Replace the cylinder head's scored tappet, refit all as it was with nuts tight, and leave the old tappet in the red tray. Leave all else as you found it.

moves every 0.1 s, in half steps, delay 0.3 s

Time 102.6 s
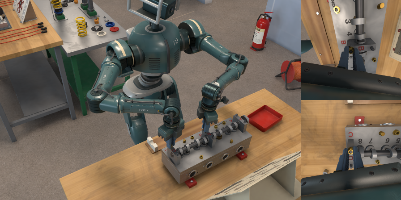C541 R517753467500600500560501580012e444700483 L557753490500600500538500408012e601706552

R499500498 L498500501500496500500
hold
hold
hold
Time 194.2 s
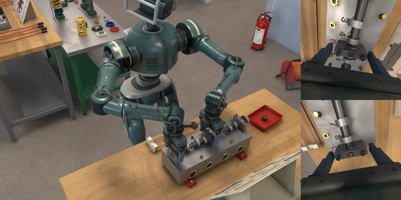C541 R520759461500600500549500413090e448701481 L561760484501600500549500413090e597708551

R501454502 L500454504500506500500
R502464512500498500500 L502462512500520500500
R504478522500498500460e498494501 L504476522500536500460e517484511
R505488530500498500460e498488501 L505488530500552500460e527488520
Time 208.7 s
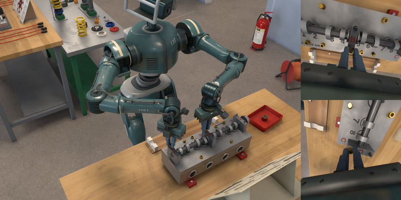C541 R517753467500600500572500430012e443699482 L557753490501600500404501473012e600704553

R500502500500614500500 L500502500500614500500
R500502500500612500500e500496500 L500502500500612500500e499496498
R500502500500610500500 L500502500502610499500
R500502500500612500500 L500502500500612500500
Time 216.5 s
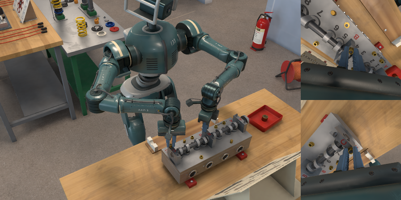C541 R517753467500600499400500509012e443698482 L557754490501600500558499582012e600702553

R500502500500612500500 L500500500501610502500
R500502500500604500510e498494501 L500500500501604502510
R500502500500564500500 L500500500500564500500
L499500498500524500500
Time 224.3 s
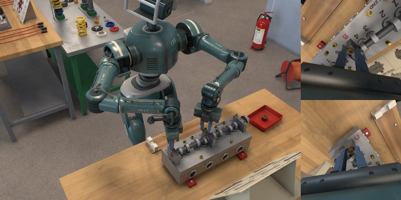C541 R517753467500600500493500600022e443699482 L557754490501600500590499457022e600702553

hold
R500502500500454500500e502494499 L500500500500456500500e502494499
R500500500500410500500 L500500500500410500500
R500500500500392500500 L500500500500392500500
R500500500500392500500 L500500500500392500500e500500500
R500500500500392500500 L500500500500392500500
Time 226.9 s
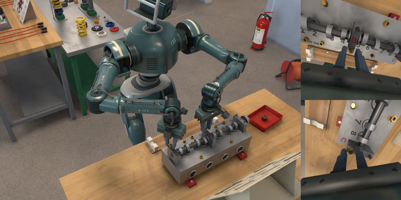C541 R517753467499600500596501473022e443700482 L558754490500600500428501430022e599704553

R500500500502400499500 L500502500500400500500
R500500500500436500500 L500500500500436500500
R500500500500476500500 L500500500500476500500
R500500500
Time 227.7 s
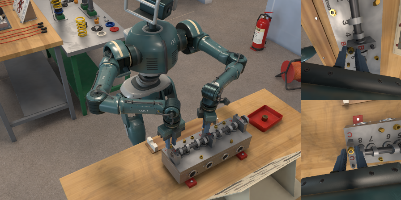C541 R517753467499600500582500557019e443700482 L557754490500600500508500400022e599705553

hold
hold
R500500500500544500500 L500500500500544500500
R500500500500586500500 L500500500500586500500
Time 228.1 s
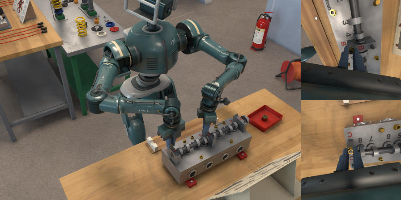C541 R517753467499600500582501557012e443699482 L558754490500600500508500400012e599705553

R500500500500600500500e500496500 L500500500500600500500e499492498
R500500500500602500500 L500500500500602500500
R500500500500604500500 L500500500500604500500
R500500500500604500500 L500500500500604500500
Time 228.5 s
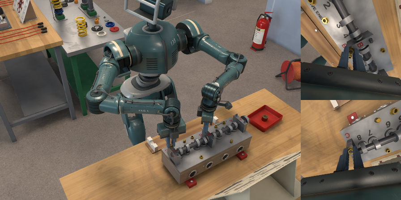C541 R517754467500600500598500520012e443700482 L558754490501600500468500405012e599705553

R500500500500604500500e500496500 L500500500501604502500e499494498
R500500500500604500500 L500500500501604502500
R500500500501604502500 L500500500500602500500
R500500500501604502500 L500500500500602500500
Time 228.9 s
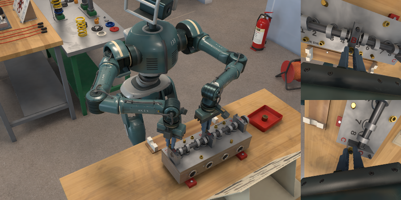C541 R517754467500600500578500438012e443699482 L557754490501600500407501463012e600704553

R500500500500602500500e500496500 L500500500500602500500e499492498
R500500500500602500500 L500500500500604500500
R500500500500604500500 L500500500500604500500
R500500500500604500500 L500500500500604500500
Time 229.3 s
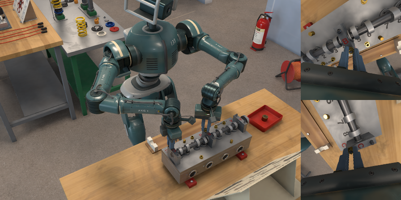C541 R517754467500600500513500401012e443699482 L557754490501600500407500538012e600703553

R500500500500602500500e502496499 L500500500500602500500e499496498
R500500500500602500500 L500500500500602500500
R500500500500604500500 L502500499501604502500
R500500500500604500500e502498499 L502500499501606502500e503496501
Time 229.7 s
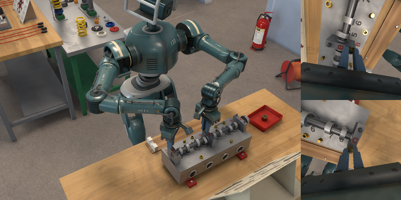C541 R517754467500600500440500420012e443699482 L557754490501600500460500592012e600703553

R500500500501604502500 L502500499500604500500
R500500500500604500500 L502500499500604500500
R500500500500604500500e500498500 L502500499500604500500
R500500500500598500500 L502500499500598500500
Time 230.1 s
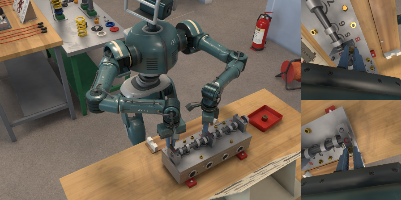C541 R517754467500600500401500483012e443699482 L557754490500600500535500594012e600702553

R500500500500564500500 L500500500498562501500
L500500500500524500500
hold
hold
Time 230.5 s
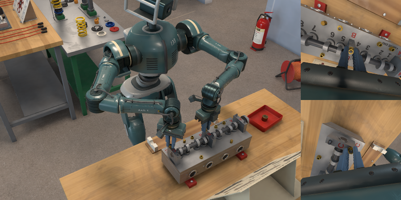C541 R517754467500600500411500545013e443699482 L558754490500600500584500555013e600703553

R500500500500502500513 L500500500500502500513
hold
hold
hold
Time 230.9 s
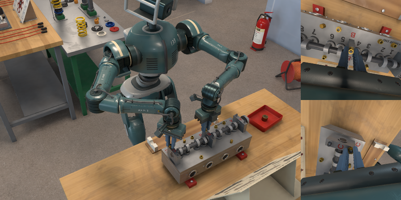C541 R517754467500600500412500547016e443699482 L558754490500600501585499553018e600703553

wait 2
R500490500 L500486500
R500478500 L500472500500498500500
R501474502500498500500 L503470503500490500500
R503476503500494500500 L507478508500478500500e510484509
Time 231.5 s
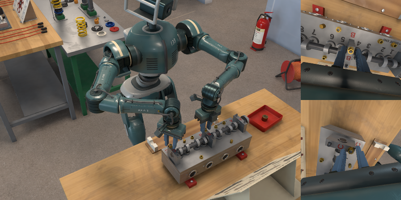C541 R517754467500600500412500548026e443699482 L558754490500600501585499552026e600702553

R509484507500486500500 L516488515499452498500e518490515
R515490512500476500500e504494500 L525496523499430498500e527496522
R525498521500460500500e521494499 L532500529500414500500e535500530
R533500531501444502500 L537500531500406500500e536504534
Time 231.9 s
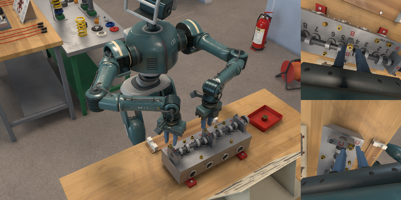C541 R517748468500600500411500545026e444696482 L559748491500600500578500563026e602699554

R541500536501430502500 L537500531500400500500e533502532
R544500539500422500500 L535500532500400500500e531502533
R545500541500420500500 L535500532500400500500e529500532
R545500541502420499500 L535500532501402502500e530502534
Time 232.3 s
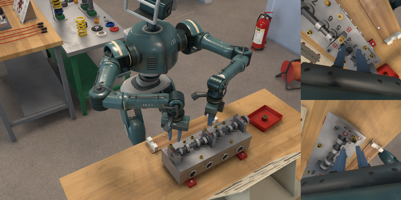C541 R523748473499600500401499512026e450696481 L566748498501600500523500597026e609700561

R547500540502420499500e524498502 L535500532501400502500e528500535
R545502541499422498500e544504505 L535500532502400499500e527498533
R542504540500424500500 L535500532502400499500e523502534
R539506535500432500500 L535500532500402500500e525504540
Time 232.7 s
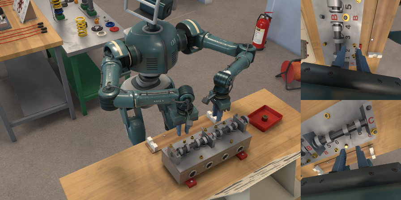C541 R533748482499600500412500453026e459695482 L574748504500600500451500587026e616700568

R531520527500446500500 L535510532500402500500e522504537
R521534518500462500500 L532522529500410500500e521508535
R510544509500480500500 L521540518500440500500
R503550503 L510554509500468500500
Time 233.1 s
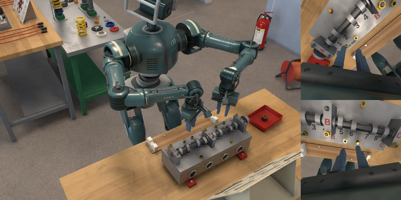C541 R542749490500600500448500415026e468697483 L581748511500600500405500531026e621700577

R500544500 L503554503
R499528498 L502540499
R500512500 L500522500500500500500
R500504500
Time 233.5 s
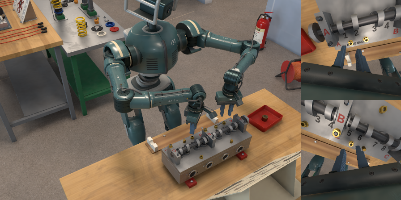C541 R544759491499600500460500408026e470702483 L585757515500600500400500492026e623705580

hold
hold
R500514500 L501512497
R497526499 L501524497
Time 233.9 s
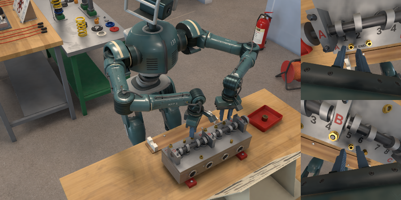C541 R544761491499600500460500409026e470703483 L585762515500600500400500492026e623706581

R497530499 L499530498
R500524500 L500524500
R500514500 L500514500
hold
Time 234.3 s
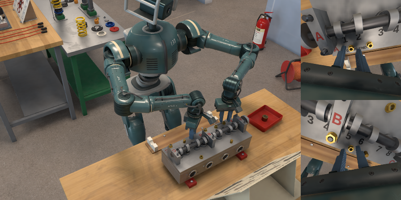C541 R544766491499600500460500409026e470705483 L585766515500600500400500492026e622708580

hold
R500500500500500500474 L500500500500500500474
hold
hold
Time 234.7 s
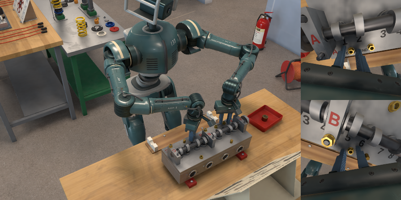C541 R544767491499600500460500409026e470706483 L585767515500600500400500492026e622709580

hold
hold
hold
R500480500 L500488500
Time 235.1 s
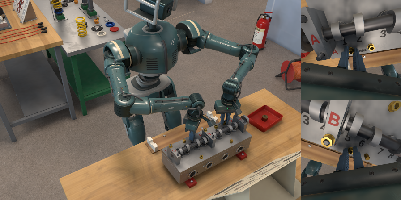C541 R544767491499600500460500409012e470706483 L585767515500600500400500492012e622709580

R500460500500496500500 L500474500500498500500
R500436500500468500500e499464498 L500454500500484500500
R500422500500436500500 L498440501500466500500
R508428497502414499500 L500436500502446499500
R512450493500402500500 L503442501502432499500e501468497
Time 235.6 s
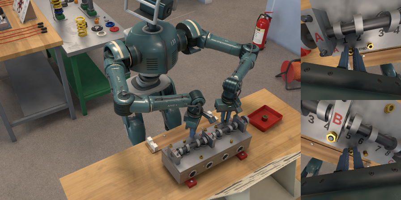C541 R544759491500600500469500405012e469702483 L585762514500600500401500487012e623707580

R519470489500396500500e519480506 L508456499500424500500
R523484487500394500500 L513470500500420500500
R526494484500394500500 L516482498500418500500
R527500481500392500500 L518490497500418500500
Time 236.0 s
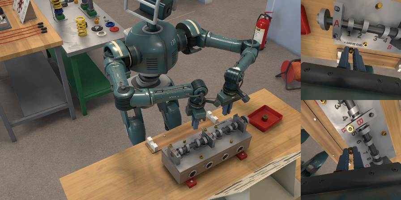C541 R546748490500600500538500407012e472696484 L586750514501600500418501442012e623701580

R530500483499394498500e524498508 L518494497500418500500
R530500483499394498500e527496509 L519498499500418500500
R528500483499394498500e527500509 L519500499500418500500
R528502483500392500500e528500511 L521500499497416499500
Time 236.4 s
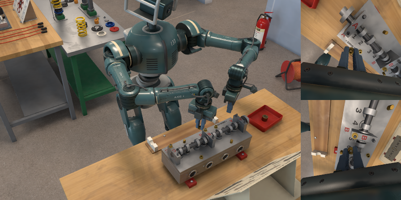C541 R552747486499600500592501462012e477696485 L590747514500600501466501406012e623700581

R528500483499392498500 L521500499499418498500
R528498483499392498500 L521500499500418500500
R528500483499394498500 L518500497500418500500
R526502484500400500500 L518502497500422500500e503496508
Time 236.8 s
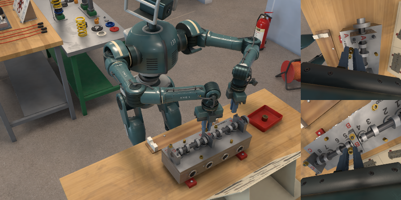C541 R558747482499600500592500540012e484696488 L594747514501600500528500404012e624700583

R520508486500420500500 L515506499500440500500
R514512491499448498500 L511510500500462500500
R507510495499474498500 L504508500500482500500
hold
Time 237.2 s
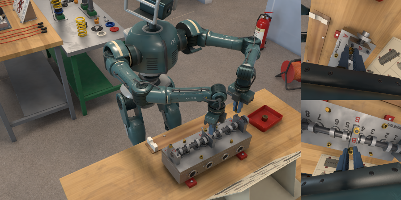C541 R564747479499600500544500590012e490697490 L598747513500600500574500432012e624699583

hold
hold
R498510501 L500510500
R498518501 L500520500
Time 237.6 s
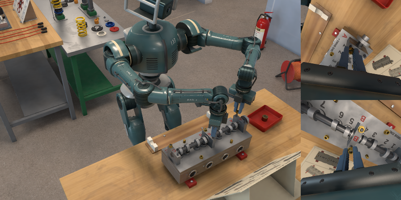C541 R564749478500600500533500594012e490698491 L599748513500600500579500438012e624700584

R500522500 L500522500
R500518500 L500518500
R500510500 L500512500
hold
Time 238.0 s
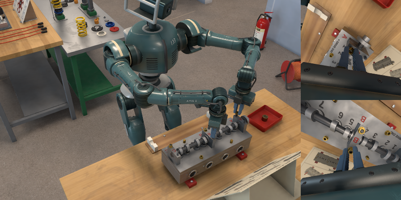C541 R564752479500600500533500594012e490700490 L599751513500600500579500438012e624702584

hold
R500502500501546502500e503496501 L500502500500546500500e502500499
R500502500501592502500 L500502500500592500500
R500502500500610500500 L500502500500610500500
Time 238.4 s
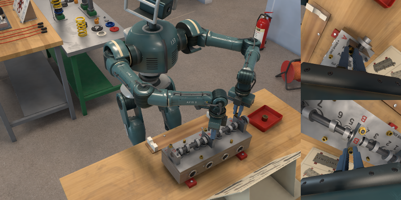C541 R564753479500600500533500594012e490700490 L599753514500600500579500438012e624702584

R500502500500610500500e500498500 L500502500500610500500e500494500
R500502500501612502500 L500502500500612500500
R500502500500612500500 L500502500500610500500
R500500500500612500500 L500500500500612500500
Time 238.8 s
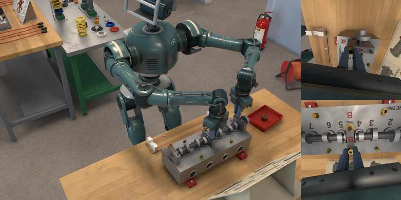C541 R564753479500600500589500547012e490700490 L599753513500600500515500401012e625702584

R500500500500612500500e500498500 L498500501500612500500e499498498
R500500500500610500500 L498500501500610500500
R500500500500612500500 L498500501500612500500
R500500500500612500500e500498500 L498500501500612500500e502496499
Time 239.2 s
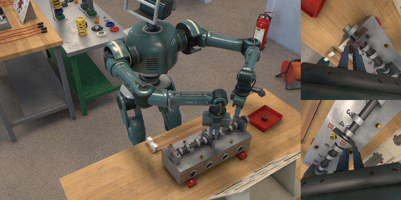C541 R564753479500600500594500466012e490700490 L599753513501600500438500422012e625702584

R500500500500612500500 L498500501500612500500
R500500500500612500500 L500500500500612500500
R500500500500612500500e500500500 L501500502502614499500
R500500500500612500500 L501500502502612499500
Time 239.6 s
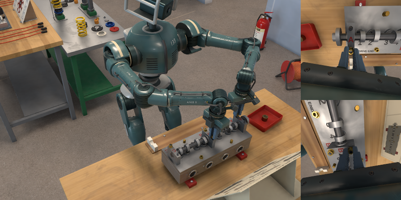C541 R564753479500600500539500408012e490700490 L599753513500600500400500493012e625702584

R500500500500612500500 L501500502500612500500
R500500500500610500500e500496500 L501500502500610500500e503496501
R500500500500612500500 L501500502500610500500
R500500500500612500500 L500500500500612500500
